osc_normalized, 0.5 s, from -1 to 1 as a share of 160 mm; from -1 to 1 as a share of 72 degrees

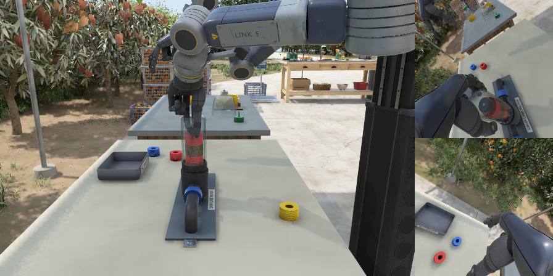R 488 -347 295, 0 0 -100, 87 -50 0, 96, tips 15 -12 123, 23 106 124, 6 106 125, -10 40 66, -21 39 60. L 514 6 189, 0 0 -100, 13 99 0, 64, tips 15 -7 124, 24 -86 125, 6 -86 126, -10 -40 66, -22 -39 60. Base. Camera 717 707 369, -31 -91 -27, -95 32 -1

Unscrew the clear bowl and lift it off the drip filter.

[0.001, -0.006, -0.002, 0.000, 0.000, 0.000, -1.00, 0.000, 0.000, 0.000, 0.000, 0.000, 0.000, 0.000, 0.000, 0.000, 0.000, 0.000, 0.000, 0.000, 0.000, 0.000, 0.000, -0.006, 0.001, 0.001, 0.003, -0.574, -0.11, 0.002, -0.034, 0.000, 0.001, 0.031, 0.000, 0.000, 0.033, 0.000, 0.000, 0.000, 0.000, 0.000, 0.000, 0.000, 0.000, 0.000, 0.000]
